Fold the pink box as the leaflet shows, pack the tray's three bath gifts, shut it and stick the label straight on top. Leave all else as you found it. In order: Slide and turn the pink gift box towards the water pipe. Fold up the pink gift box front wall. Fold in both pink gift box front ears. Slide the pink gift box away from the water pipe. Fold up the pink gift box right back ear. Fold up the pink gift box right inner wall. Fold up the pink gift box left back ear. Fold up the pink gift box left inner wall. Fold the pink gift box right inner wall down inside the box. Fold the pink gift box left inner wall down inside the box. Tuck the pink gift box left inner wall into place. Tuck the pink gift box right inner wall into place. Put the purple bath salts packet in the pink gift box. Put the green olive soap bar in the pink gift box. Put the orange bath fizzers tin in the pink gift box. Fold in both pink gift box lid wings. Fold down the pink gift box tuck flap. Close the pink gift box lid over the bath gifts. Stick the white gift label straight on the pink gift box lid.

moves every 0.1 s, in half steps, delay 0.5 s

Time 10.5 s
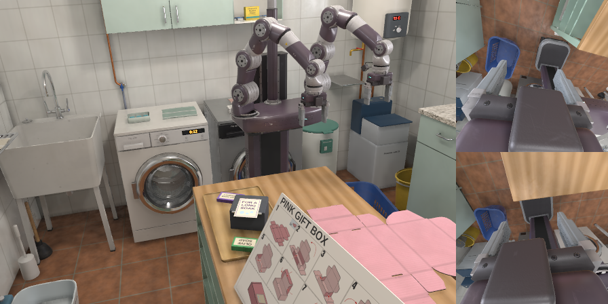C523 R583631620499600501404499471094e536534656 L658619644500600499404500471094e614528689

hold
hold
hold
hold
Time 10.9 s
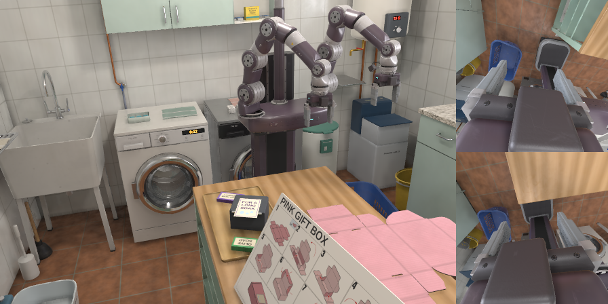C523 R587631618499600501404499474094e542534655 L663619641500600499404500474094e621528686

E490509
E465531
E436558
E416576
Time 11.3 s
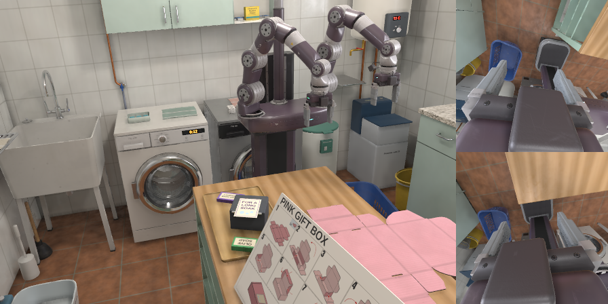C523 R587631618499600500404500474094e543534655 L663618640500600499404500474094e622528686

E417575
E440554
hold
hold
